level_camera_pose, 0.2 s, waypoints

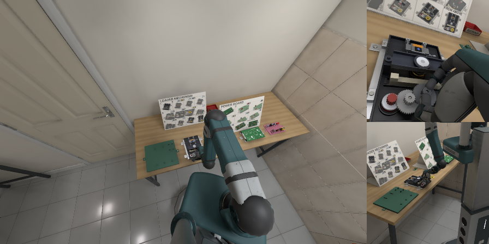R 111 988 350, -31 95 10, 22 -3 98, 2, tips 18 34 106, 19 57 108, 7 45 63. Base. Head 20 56. Camera 1004, 0 83 55, 100 0 0
R528747337469595510522497598002t500500500i500500500m500500500 B500500500 E500500

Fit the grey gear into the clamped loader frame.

R528747337469595510522497598000i500500499m500500501
